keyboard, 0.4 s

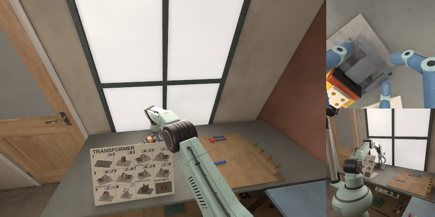R -29 644 621, 20 97 13, 82 -10 -57, 70, tips 0 -55 147, 21 13 143, -37 33 146. Base. Camera 734, 0 53 84, 100 0 0

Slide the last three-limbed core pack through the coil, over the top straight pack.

> d1 r1 s1 i1 e1 l1 x15
